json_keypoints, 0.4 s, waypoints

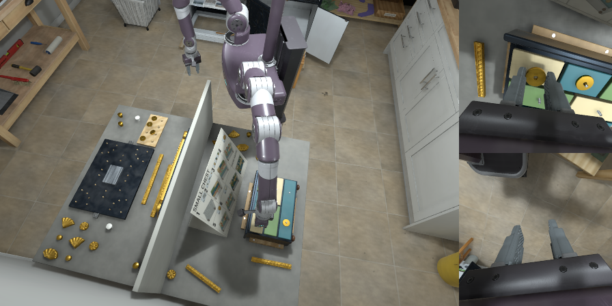R 301 -233 149, 1 0 -100, 96 27 1, 43. L 88 689 135, 0 -1 -100, -28 -96 0, 32. Base. Camera 289 955 1255, -10 -48 -87, -99 15 3
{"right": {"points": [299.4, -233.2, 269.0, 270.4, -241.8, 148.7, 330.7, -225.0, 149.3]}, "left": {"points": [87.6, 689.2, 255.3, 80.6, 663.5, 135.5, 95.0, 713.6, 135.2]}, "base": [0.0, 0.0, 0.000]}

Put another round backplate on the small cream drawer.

{"right": {"points": [299.4, -233.5, 268.9, 270.4, -242.1, 148.6, 330.7, -225.3, 149.1]}, "left": {"points": [87.2, 689.0, 242.6, 80.9, 666.2, 122.6, 94.0, 711.5, 122.6]}}
